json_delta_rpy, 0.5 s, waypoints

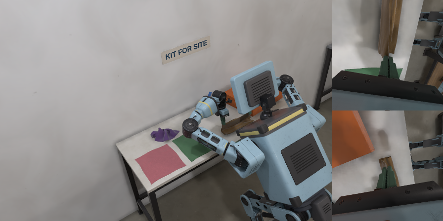R 426 -126 79, -15 -9 -98, -99 3 15, 2. L 435 101 91, -15 -3 -99, -98 15 14, 1. Base. Camera -668 1016 1213, 75 -34 -56, -49 -86 -13

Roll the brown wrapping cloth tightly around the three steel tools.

{"right": {"position": {"x": 0.6, "y": 0.1, "z": 9.8}, "rotation": {"roll": -0.1, "pitch": 0.0, "yaw": 0.0}, "grip": 0.00}, "left": {"position": {"x": 1.7, "y": 0.4, "z": 7.0}, "rotation": {"roll": 0.2, "pitch": 0.0, "yaw": 0.0}, "grip": 0.00}, "base": {"forward": 0.0, "left": -0.3, "turn_left": 0.0}}
